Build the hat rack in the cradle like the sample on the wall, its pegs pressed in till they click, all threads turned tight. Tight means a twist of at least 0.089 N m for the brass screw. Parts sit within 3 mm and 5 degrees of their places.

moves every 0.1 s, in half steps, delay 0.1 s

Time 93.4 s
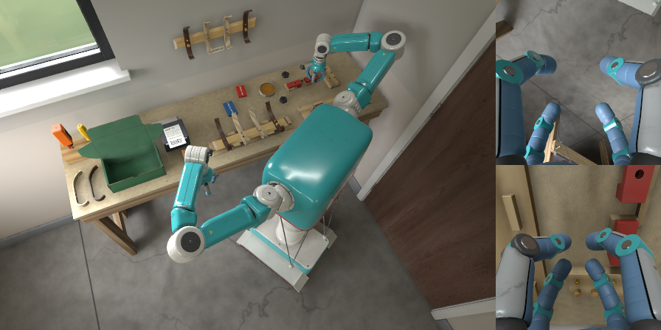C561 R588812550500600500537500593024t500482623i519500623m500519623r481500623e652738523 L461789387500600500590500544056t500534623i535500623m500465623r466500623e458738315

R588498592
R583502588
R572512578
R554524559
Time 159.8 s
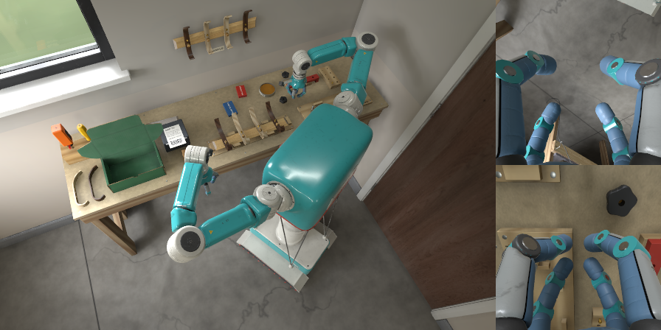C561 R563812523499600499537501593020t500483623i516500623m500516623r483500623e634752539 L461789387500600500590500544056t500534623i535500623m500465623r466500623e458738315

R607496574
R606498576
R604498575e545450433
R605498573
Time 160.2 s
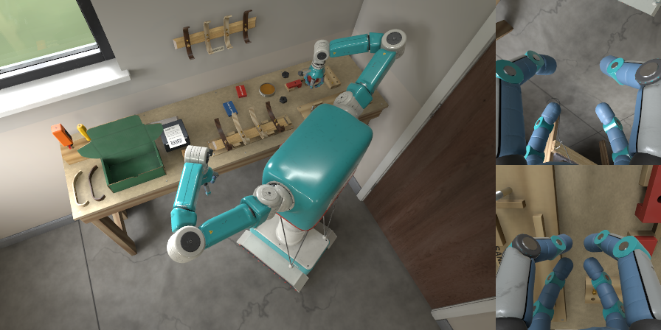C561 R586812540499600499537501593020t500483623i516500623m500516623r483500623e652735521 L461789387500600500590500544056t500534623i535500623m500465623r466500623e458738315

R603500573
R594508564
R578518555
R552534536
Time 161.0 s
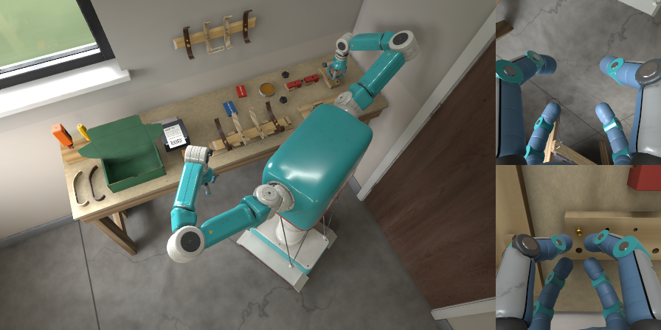C561 R615820560499600499537501593020t500483623i516500623m500516623r483500623e657730513 L461789387500600500590500544056t500534623i535500623m500465623r466500623e458738315

hold
hold
hold
R500522500
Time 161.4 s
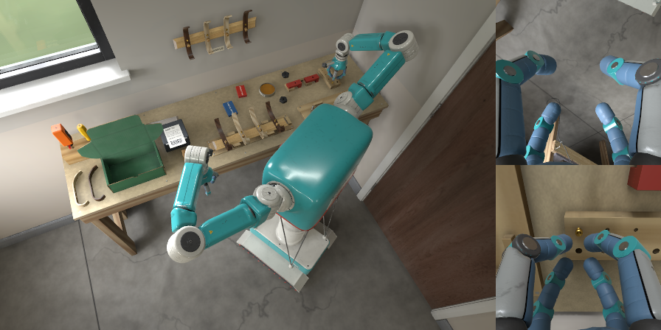C561 R615820560500600500537501593020t500483623i516500623m500516623r483500623e657730513 L461789387500600500590500544056t500534623i535500623m500465623r466500623e458738315

R500546500
R500552500
R500542500
R499522497
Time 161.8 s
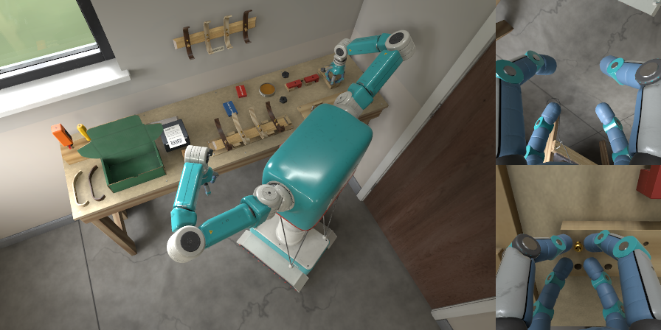C561 R615829560500600499537501593020t500483623i516500623m500516623r483500623e655733517 L461789387500600500590500544056t500534623i535500623m500465623r466500623e458738315

hold
Ri501500500
hold
Rt500504500i496500500m500496500r504500500
Rt500505500i495500500m500495500r505500500
Rt500505500i495500500m500495500r505500500
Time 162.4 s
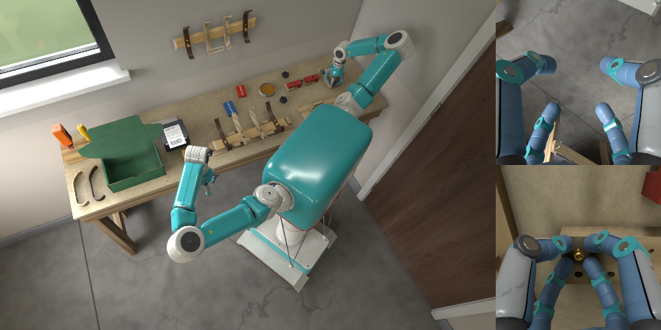C561 R615831560500600500537500593017t500485623i515500623m500515623r485500623e655734518 L461789387500600500590500544056t500534623i535500623m500465623r466500623e458738315

Rt500505500i494500500m500494500r506500500
Rt500505500i494500500m500494500r506500500
Rt500505500i494500500m500494500r506500500
Rt500502499i496500498m500496498r504500498
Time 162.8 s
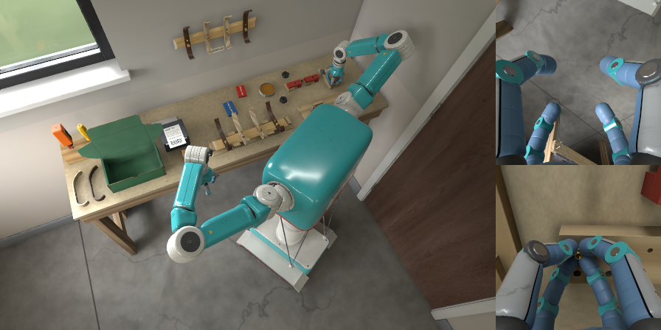C561 R615831560500600500537500593007t500490624i510500624m500510624r490500624e655734518 L461789387500600500590500544056t500534623i535500623m500465623r466500623e458738315

Rt500504497i492500495m500492495r508500495
hold
hold
R502496501i493500496m500494496r507500496
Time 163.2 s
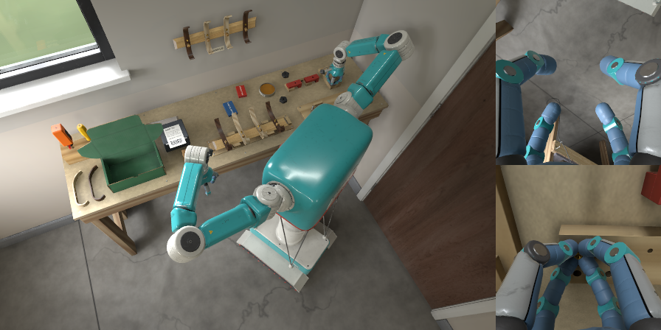C561 R615831560500600500537501593005t500491623i509500623m500509623r491500623e655734518 L461789387500600500590500544056t500534623i535500623m500465623r466500623e458738315

R502474501
R496450498
R475442482
R448448464
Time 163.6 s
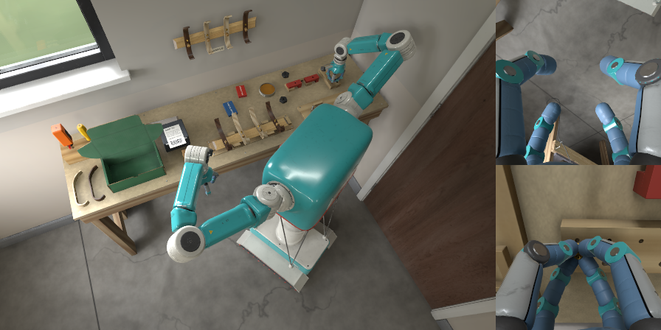C561 R614825559500600500537500593005t500491623i509500623m500509623r491500623e655732516 L461789387500600500590500544056t500534623i535500623m500465623r466500623e458738315

R423468448
R405488438
R395498431
R393498430500500500500
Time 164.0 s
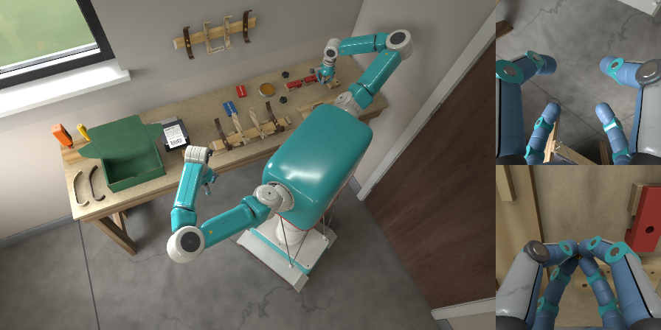C561 R596819548500600500537500593005t500491623i509500623m500509623r491500623e654732517 L461789387500600500590500544056t500534623i535500623m500465623r466500623e458738315

R393498430
R393498430
R394498428e420572571
R394498428
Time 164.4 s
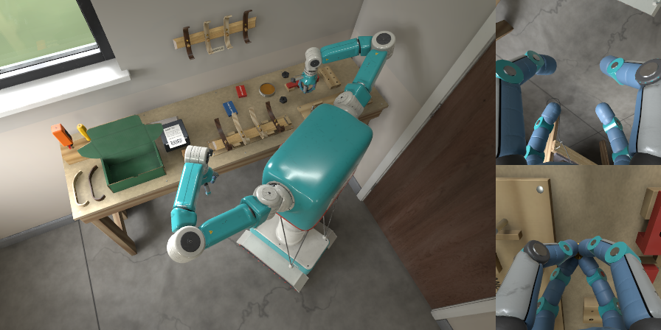C561 R572819533500600500537500593005t500491623i509500623m500509623r491500623e645746531 L461789387500600500590500544056t500534623i535500623m500465623r466500623e458738315

R393498430
R394500428
R394498428m500494498r507499497
R392498428e356544512
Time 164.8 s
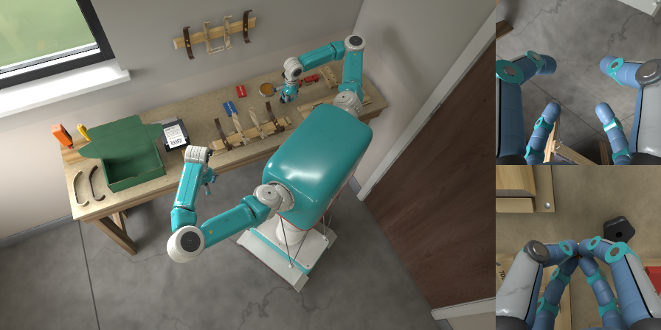C561 R549819518500600500537500593005t500491623i509500623m500509623r491500623e620761544 L461789387500600500590500544056t500534623i535500623m500465623r466500623e458738315

R394498428e358530498 Le500502500
R394500428
R394500428499500502500
R392496428
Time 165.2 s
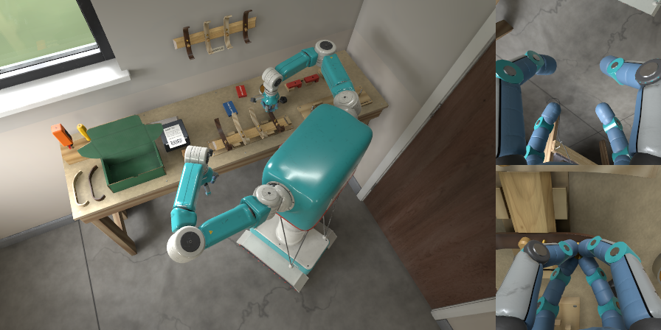C561 R525820503500600500537500593005t500491623i509500623m500509624r491500624e589769544 L461789387500600500590500544056t500534623i535500623m500465623r466500623e458739315

R395498427
R395498427
R394498428
R396498429
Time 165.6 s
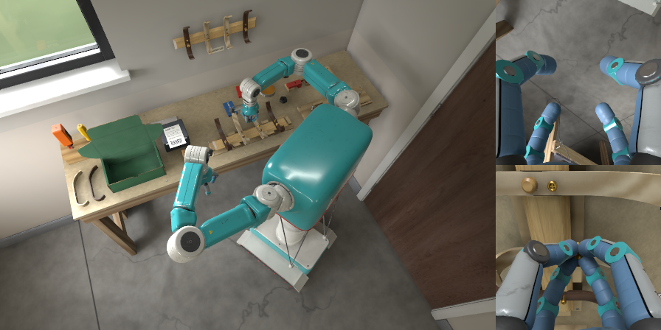C561 R502820487500600500537500593005t500491623i509500623m500509624r491500624e562771533 L461789387500600500590500544056t500534623i535500623m500465623r466500623e458738315

R399498431
R406498436
R423496448
R445498462
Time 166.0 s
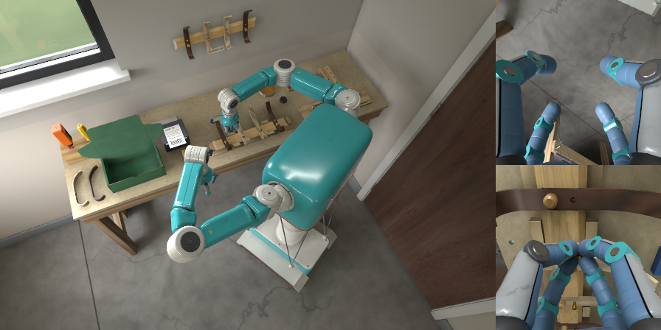C561 R480820473500600500537500593005t500491623i509500623m500509624r491500624e542770515 L461789387500600500590500544056t500534623i535500623m500465623r466500623e458738315

R471498481
Rt500505498i494499497r507499496
hold
hold
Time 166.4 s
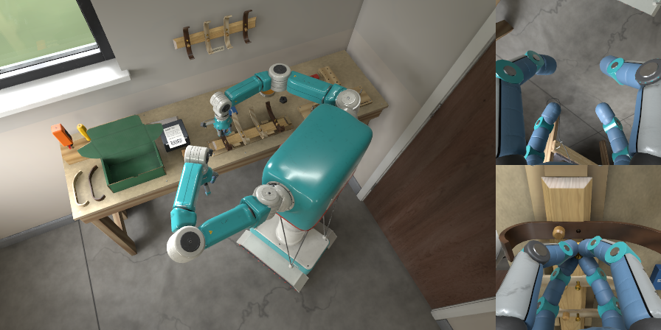C561 R475820469500600500537500593005t500491623i509500623m500510624r491500623e536769507 L461789387500600500590500544056t500534623i535500623m500465623r466500623e458738315

R501518498
R501536498
R501534498
R501522498
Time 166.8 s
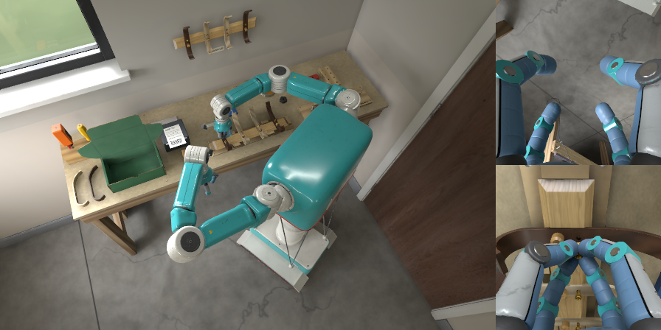C561 R474826469500600500537501593005t500491623i509500623m500510624r491500623e536772507 L461789387500600500590500544056t500534623i535500623m500465623r466500623e458738315

R501516498
R502512501
R502506501
hold
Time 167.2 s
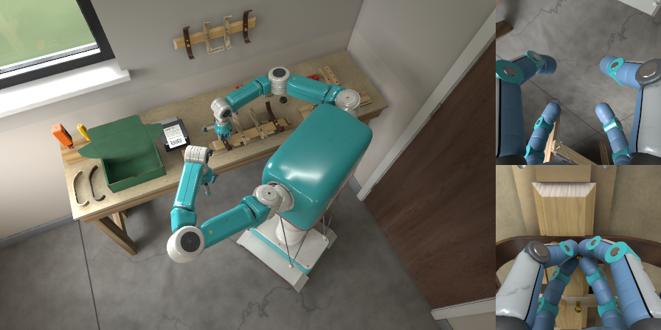C561 R475829469500600500537501593005t500491623i509500623m500510624r491500623e537774507 L461789387500600500590500544056t500534623i535500623m500465623r466500623e458738315

hold
Rt500502498i497500498m500496498r504500498
Rt500499500i499500500m500499500r500500501
Rt500498500i501500500m500502500r498500500
Rt500497500i503500500m500503500r497500500
Rt500497500i504500500m500504500r496500499
Rt500493500i508500500m500508500r493500500
hold
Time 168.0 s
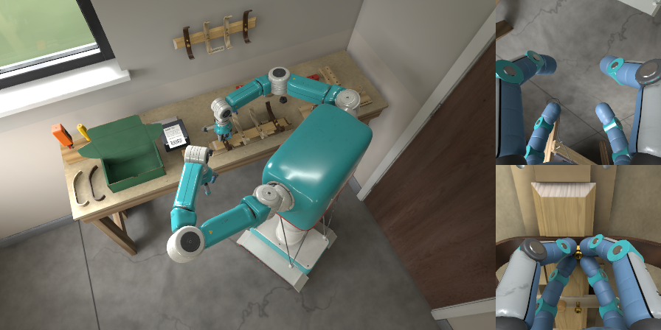C561 R475829469500600500537501593011t500488623i512500623m500512624r488500623e537774507 L461789387500600500590500544056t500534623i535500623m500465623r466500623e458738315

Rm500505499
Rt500498500
Rm500501500
hold
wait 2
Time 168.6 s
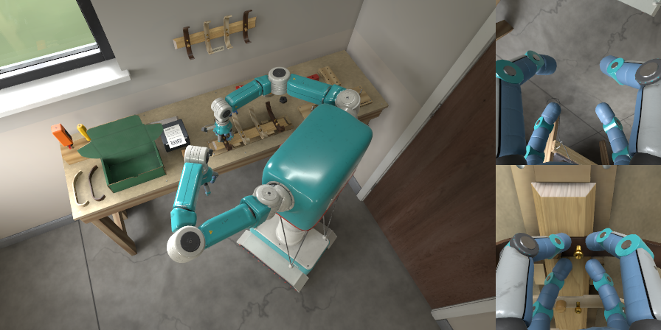C561 R475829469500600500537501593025t500482623i518500623m500519623r482500624e537774507 L461789387500600500590500544056t500534623i535500623m500465623r466500623e458738315

hold
R501484498
R501460498
R502436501
R504420502
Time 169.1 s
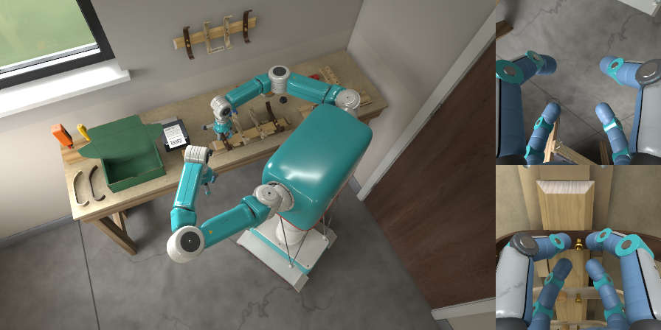C561 R474823469500600500537501593025t500482623i518500623m500519623r482500624e536772507 L461789387500600500590500544056t500534623i535500623m500465623r466500623e458738315

R519418502
R541426505
R569448511
R595472518
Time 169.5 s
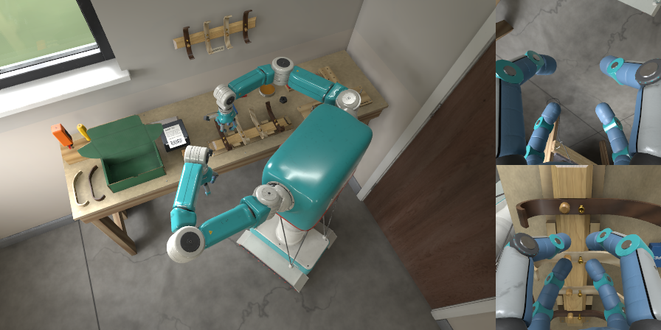C561 R481808470499600500537501593025t500482623i519500623m500519623r482500624e538763511 L461789387500600500590500544056t500534623i535500623m500465623r466500623e458738315

R609490520
R614498520
R612498519
R606498517
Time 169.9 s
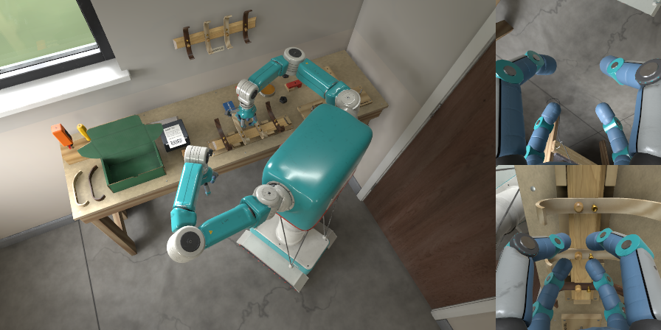C561 R504806475499600500537500593025t500482623i519500623m500519623r482500624e551763525 L461789387500600500590500544056t500534623i535500623m500465623r466500623e458738315

R592498515
R569498511
R541498505
R517498501
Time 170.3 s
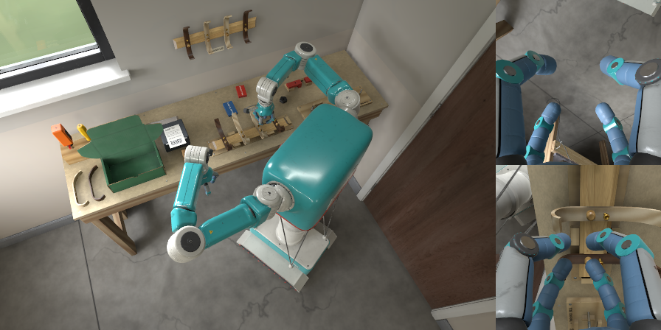C561 R521806478499600500537500593025t500482623i519500623m500519623r482500624e564764535 L461789387500600500590500544056t500534623i535500623m500465623r466500623e458738315

R504498500
hold
hold
R500494500 L503494499
R501484498e497496497 L501484498e496496500
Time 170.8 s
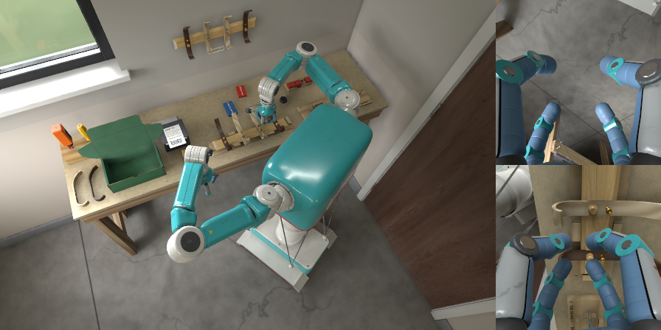C561 R522806478500600500537500593025t500482623i519500623m500519623r482500624e565764535 L461789387500600500590500544056t500534623i535500623m500465623r466500623e458738315

R501470498e499482497 L501470498e493488501
R501458498e499464497 L501458498e493478501
R501448498e501456498 L503448499e494474504
R501448498e499456497 L502448501e494472504
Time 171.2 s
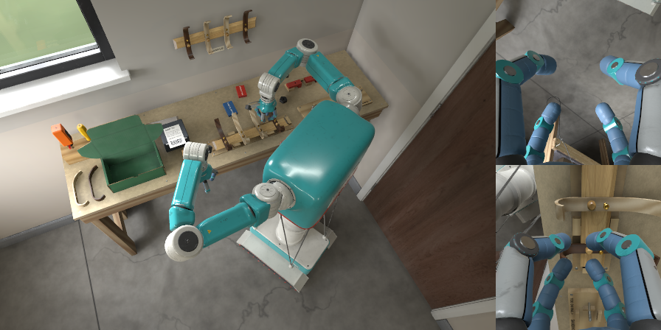C561 R522799478500600500537500593025t500482623i519500623m500519623r482500624e565760535 L461782387500600500590500545056t500534623i535500623m500465623r466500623e457736315

R502456501e501462498 L500456500e495472502
R502458501e501462498 L501458498e495472502
R501458498e501460498 L503458499e495470502
R501456498e501458498 L503456499e495468502
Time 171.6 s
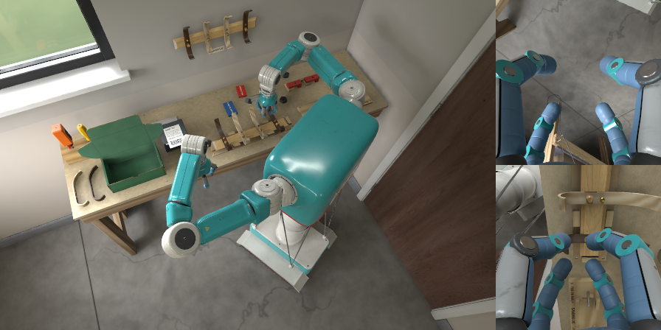C561 R522789478500600500537500593025t500482623i519500623m500519623r482500624e565750535 L461772387500600500590500544056t500534623i535500623m500465623r466500623e456729315

R503456499e501458498 L500454500e495468502
R502454501e501456498 L500454500e495468502
R500452500e501456498 L501454498e494470504
R500456500e501458498 L501456498e494472504
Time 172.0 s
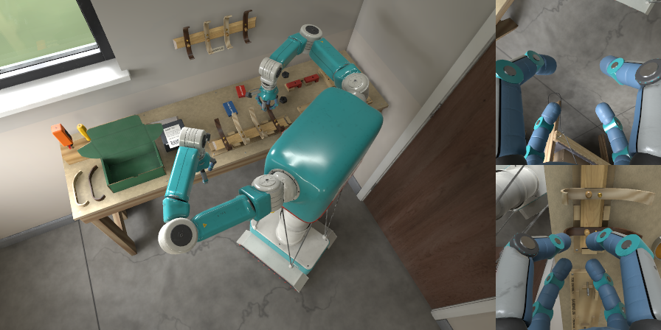C561 R522779478500600500537500593025t500482623i519500623m500519623r482500624e566741534 L461763387500600500590500544056t500534623i535500623m500465623r466500623e455722316

R501464498e500464500 L503466499e494474504
R503478499e500478500 L503478499e494488504
Le495506502
hold
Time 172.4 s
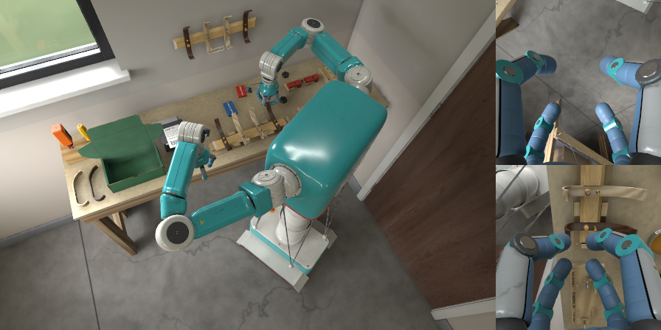C561 R522773478500600500537500593025t500482623i519500623m500519623r482500624e566733534 L461757387500600500590500544056t500534623i535500623m500465623r466500623e453717316

hold
hold
hold
B500500501
B500500507
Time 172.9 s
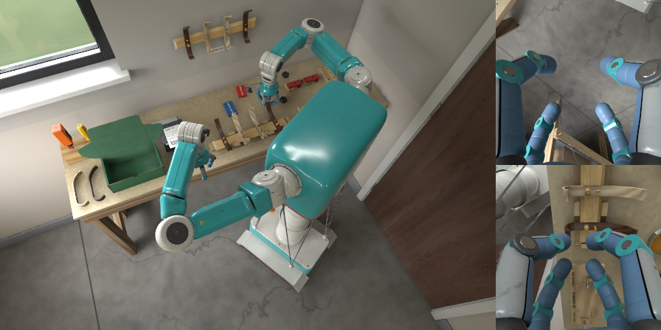C561 R522773478500600500537500593025t500482623i519500623m500519623r482500624e566733534 L461757387500600500590500545056t500534623i535500623m500465623r466500623e453719317

B500500516
B500500527
R502496496 B500501536
L502498496 B500502543
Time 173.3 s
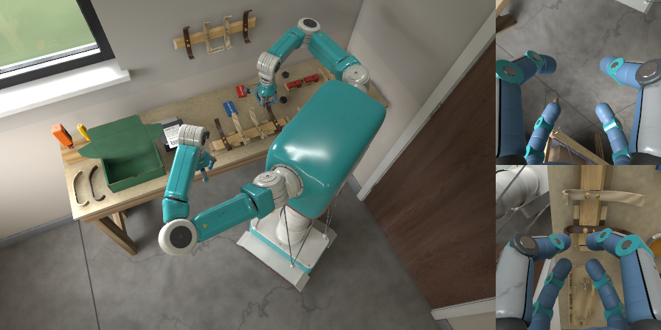C561 R520773477500600500533500594025t500482623i519500623m500519623r482500624e561733535 L462757383501600500588500548056t500534623i535500623m500465623r466500623e457719312

R498498499 B500503550
B500505559
B500506565
B500508569
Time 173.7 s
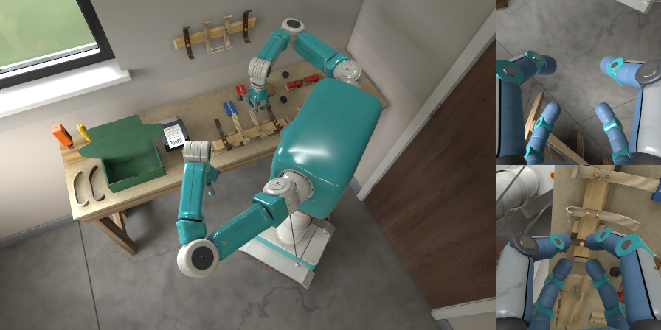C561 R511773469500600500519500598025t500482623i519500623m500519623r482500624e543733533 L467757369500600500580500560056t500534623i535500623m500465623r466500623e473719298

L501498498 B500510572
R499498497 B501512577
B501514578
B501517576
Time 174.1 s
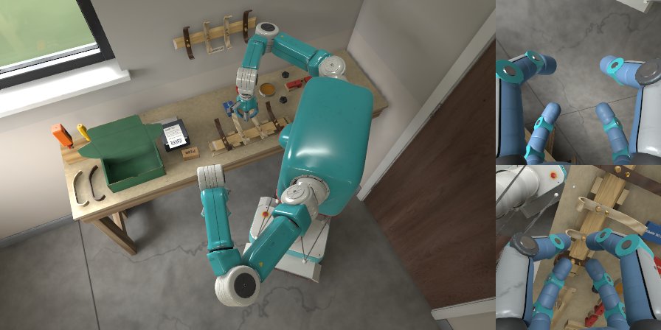C561 R499773457500600500497500600025t500482623i519500623m500519623r482500624e516733526 L479757349500600500564500576056t500534623i535500623m500465623r466500623e500718281

B501519574
B501522572
B500525566
B500527566
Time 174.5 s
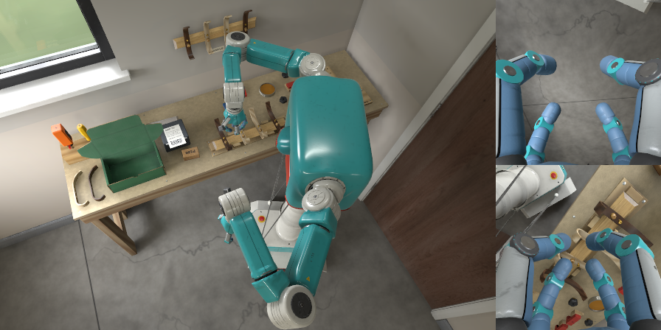C561 R487773438500600500470500595025t500482623i519500623m500519623r482500624e483733508 L497757329500600500542500591056t500534623i535500623m500465623r466500623e539718269

B500529565
B499531554
B498534546
L499496502 B498535543
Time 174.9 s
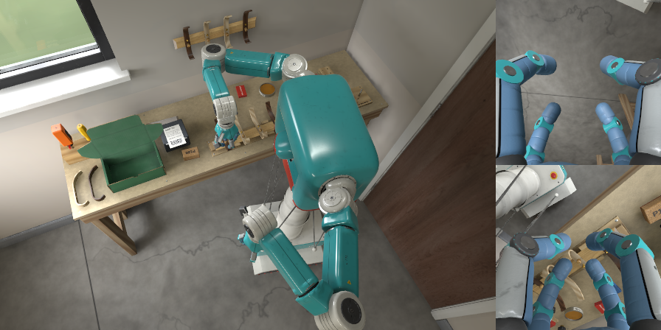C561 R482773424500600500453500588025t500482623i519500623m500519623r482500624e467733494 L511757319500600500524500597056t500534623i535500623m500465623r466500623e560718268

B498537537
B497539526
B496540517
B496541514
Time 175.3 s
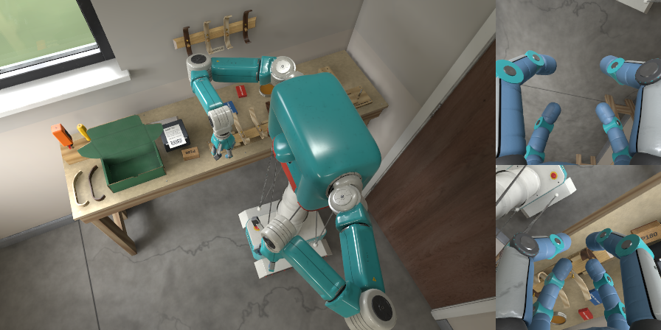C561 R479773414500600500442500582025t500482623i519500623m500519623r482500624e456733482 L521757313500600500512500599056t500534623i535500623m500465623r466500623e577718269

B496542510
B501543503
L500498500 B512543501
R496498498 B526542488
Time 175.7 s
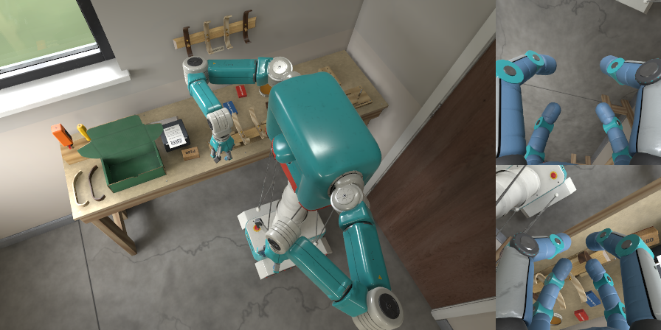C561 R479773411500600499439500579025t500482623i519500623m500519623r482500624e451733477 L526756312500600500507500600056t500534623i535500623m500465623r466500623e582718270

B538541481
R491502500 L489500500 B548540479
B555539479
B558538478
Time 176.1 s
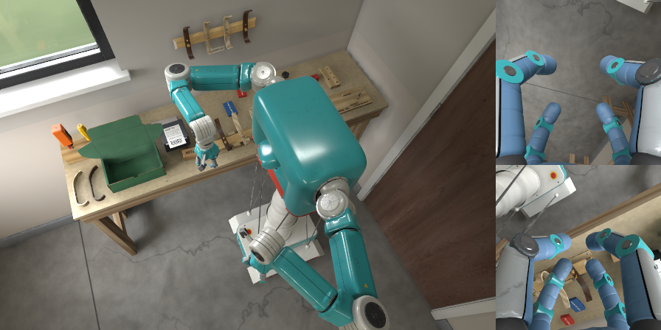C561 R462773403500600499437500578025t500482623i519500623m500519623r482500624e435733468 L511757305500600500505500600056t500534623i535500623m500465623r466500623e569719263

B559537478
B557536477
B551535477
B542534477
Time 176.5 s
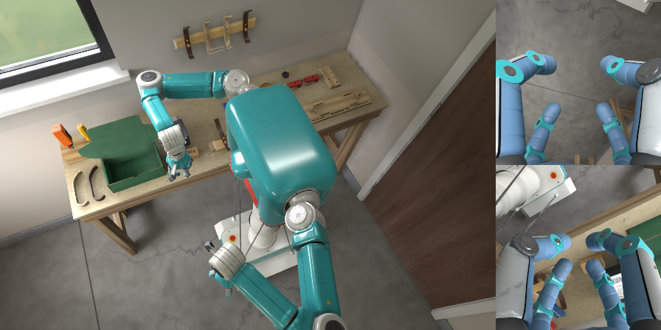C561 R439773393500600500437500578025t500482623i519500623m500519623r482500624e411733459 L487757295500600500505500600056t500534623i535500623m500465623r466500623e545719254

B531534477
B518534477
B506534475
B500534472
